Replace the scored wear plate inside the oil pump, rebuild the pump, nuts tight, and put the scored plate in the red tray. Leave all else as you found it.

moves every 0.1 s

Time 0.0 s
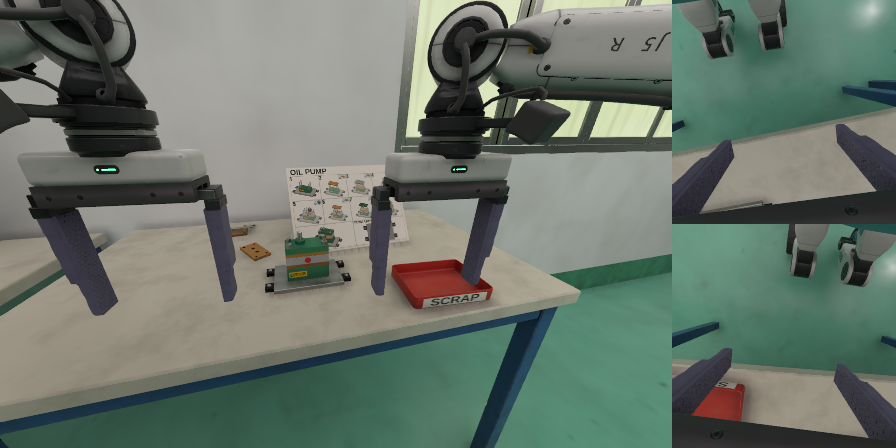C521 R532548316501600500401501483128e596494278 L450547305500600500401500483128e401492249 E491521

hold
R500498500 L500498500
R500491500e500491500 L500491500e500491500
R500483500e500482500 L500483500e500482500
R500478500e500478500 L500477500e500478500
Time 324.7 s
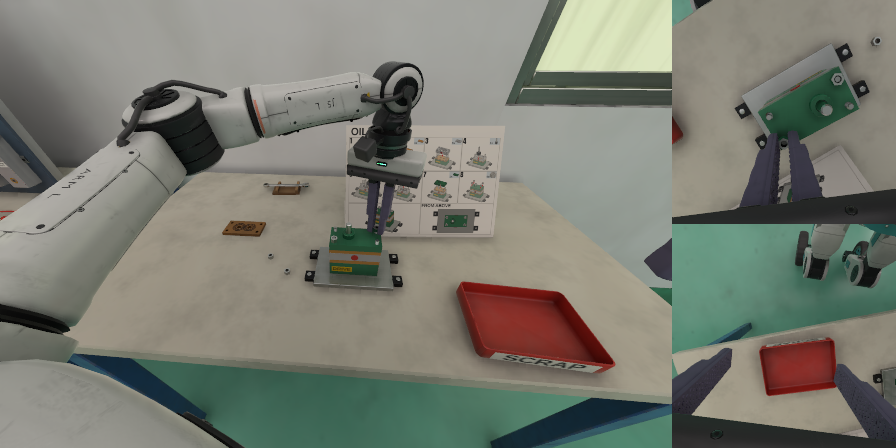C538 R594541278500600500408500540128e617493209 L523579344500600500410500543012e451521323 E524538

L500500500500520500509
hold
hold
hold
hold
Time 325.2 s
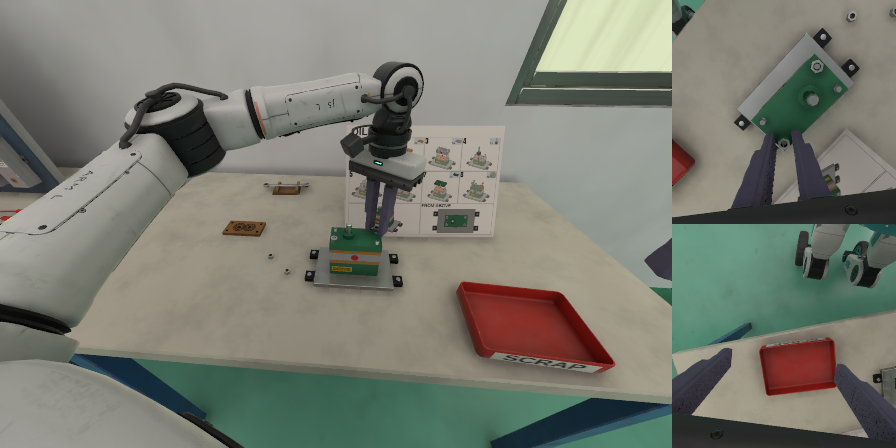C538 R594541278500600500408500540128e617493209 L523579344500600500425500567021e451522323 E524538

L500500500500487500500
L500500500500464500500
L500500500500449500500
L500500500500444500500
L500500500500443500500
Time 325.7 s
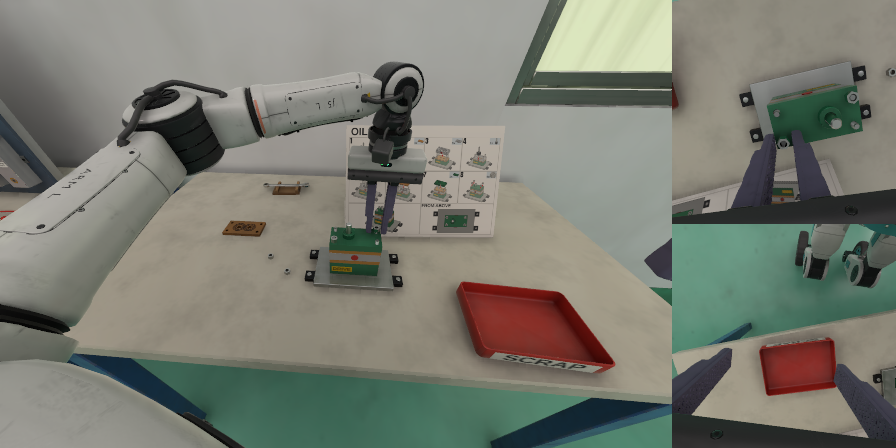C538 R594541278500600500408500540128e617493209 L523579344500600500400500504021e451521323 E524538

L500500500500443500500
L500500500500444500500e499492498
L500500500500444500500
L500499500500443500500
L500500500500443499500
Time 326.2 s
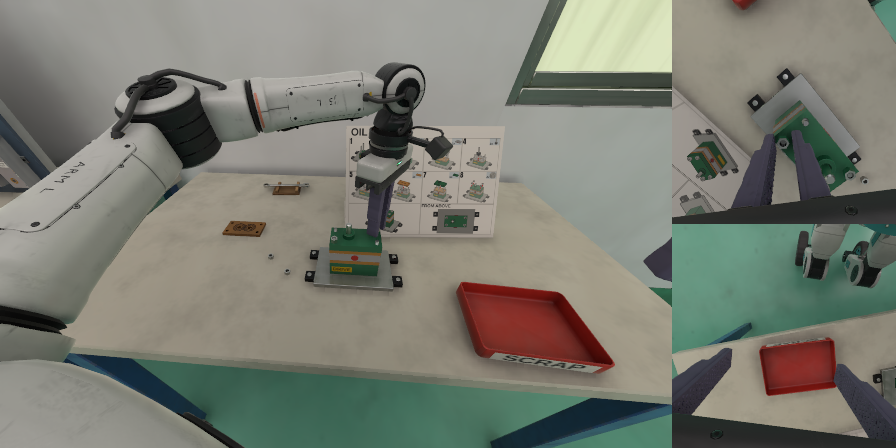C538 R594541278500600500408500540128e617494209 L523579344499600500451500413021e452518322 E524538

L500500500500444499500
L500500500500444500500
L500500500500443500500
L500500500500443500500e500492497
L500500500500443500500
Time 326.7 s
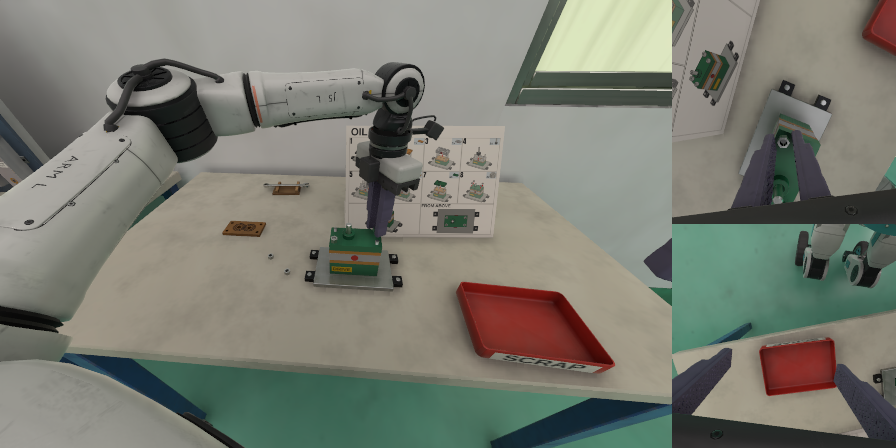C538 R594541278500600500408500540128e617494209 L523579344500600500554500416021e451515321 E524538

L500499500500444500500
L500500500500444500500
L500500500500443500500
L500500500500443500500
L500500500500444500500e501490496
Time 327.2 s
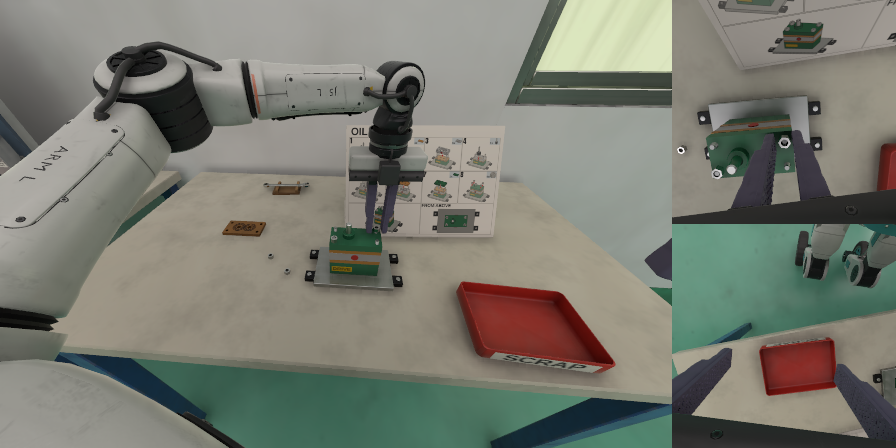C538 R594541278500600500408500540128e617493209 L523579344500600500600500499021e452512320 E524538

L501500500500444500500
L500499500500443500500
L500500500500443500500
L500500500500444500500
L500500500500457500479
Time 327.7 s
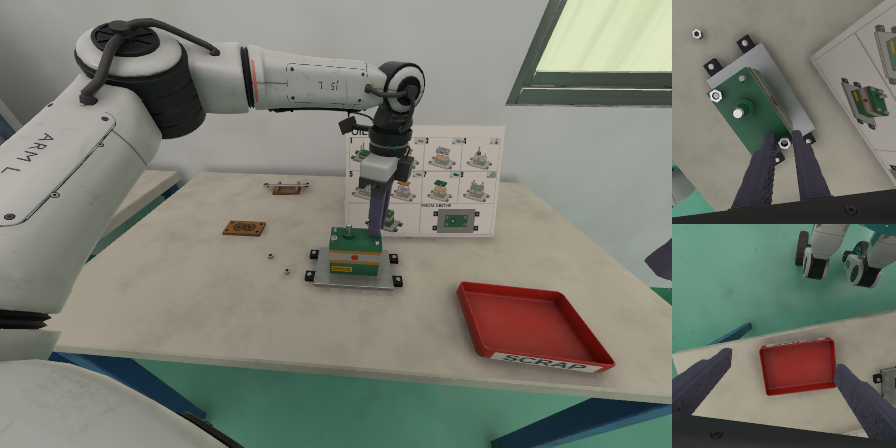C538 R594541278500600500408500540128e617493209 L523579344500600500538500593021e453507318 E524538

L500500500500480500500
L500500500500495500500
hold
hold
hold
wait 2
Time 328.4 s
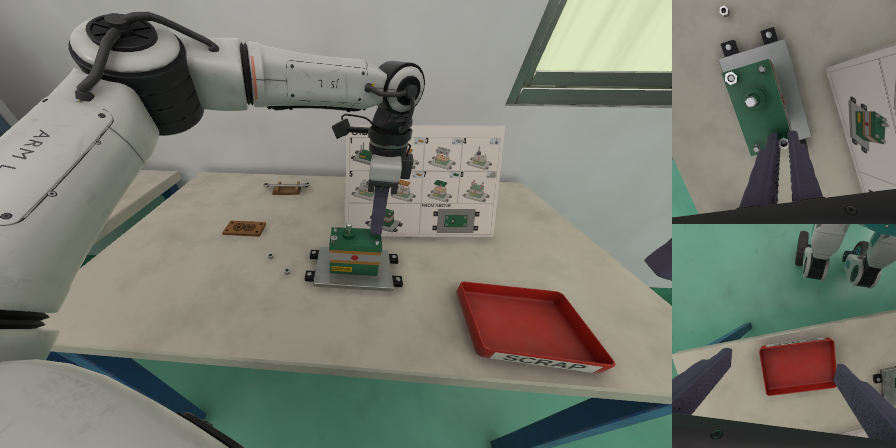C538 R594541278500600500408500540128e617493209 L523579345500600500521500598012e453506318 E524538

L500500499500524500500
L500500499500548500500
L500500499500556500500
L500500499500557500500
L500500499500557500500e499506503
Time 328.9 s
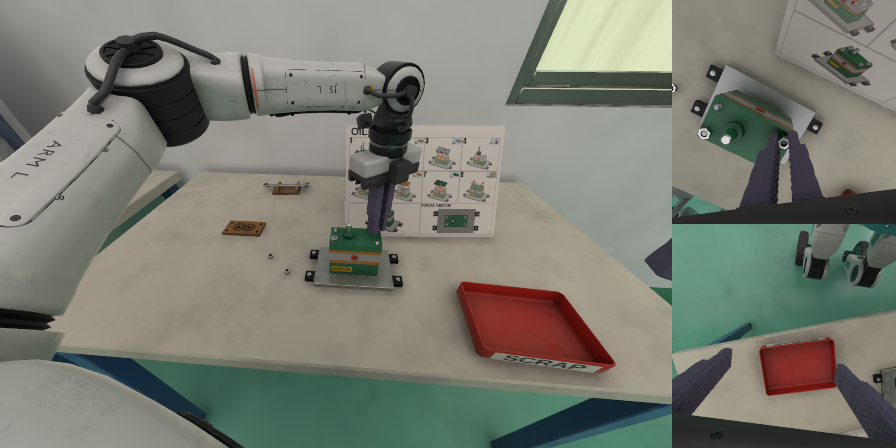C538 R594541278500600500408500540128e617493209 L523579345500600500590500544012e452510319 E524538

L500500499500557500500
L500500499500557500500
L500500499500557500500
L499500499500557500500
L499500499500557500500
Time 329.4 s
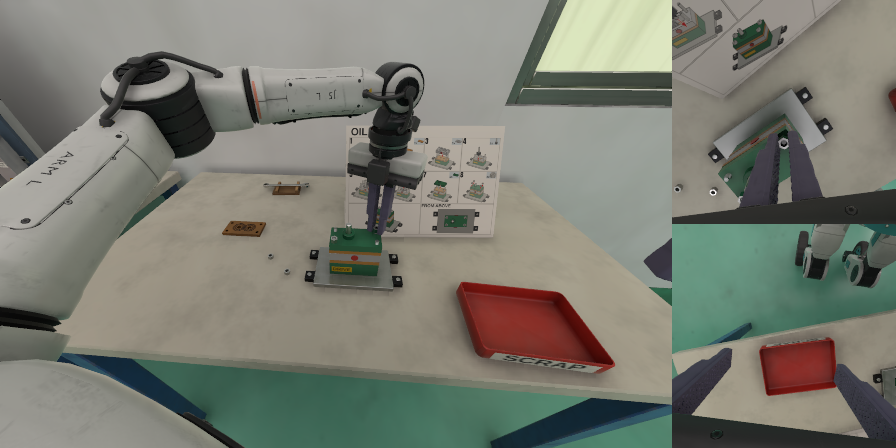C538 R594541278500600500408500540128e617494209 L523579344500600500580500440012e451514321 E524538

L499500499500557500500e499503501
L499500499500556500500
L499500499500556500500
L499500499500557500500
L499500499500557500500
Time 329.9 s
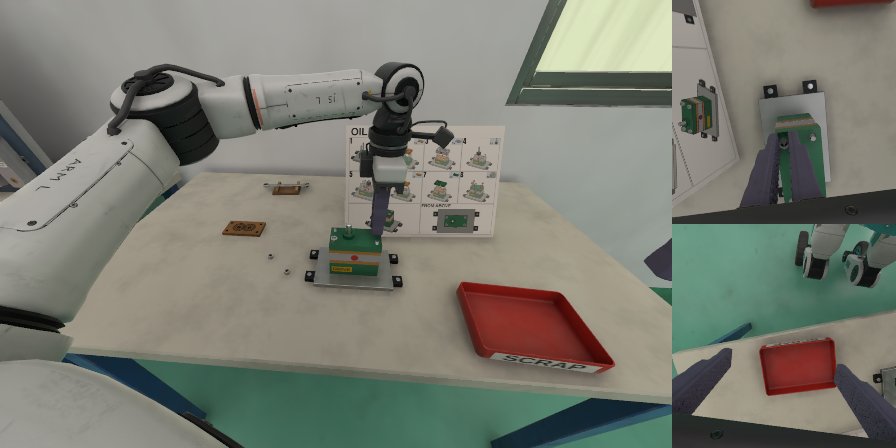C538 R594541278500600500408500540128e617493209 L523579344500600500495500400012e451517322 E524538

L499500499500557500500
L499500500500557500500
L499500500500556500500
L499500500501556500500e500502501
L499500500501557500500
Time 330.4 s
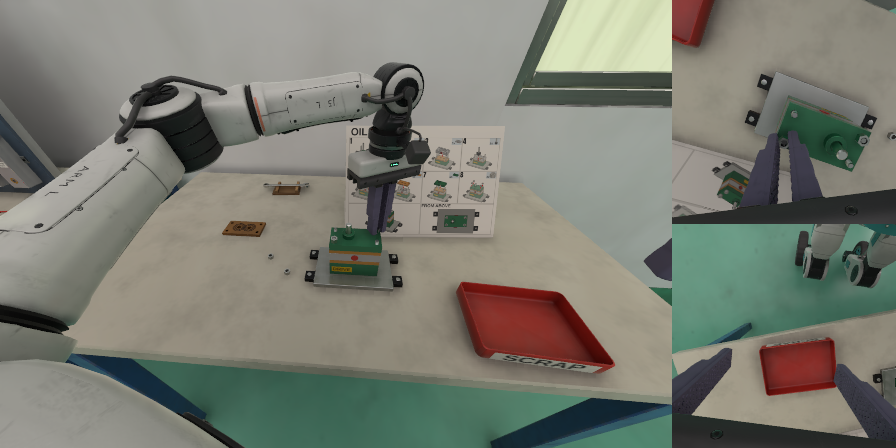C538 R594541278500600500408500540128e617494209 L523579344500600500405500468012e451520323 E524538

L499500500500557500500
L499500500500556500500
L500500500500556500500
L500500500500553500510
L500500500500533500509
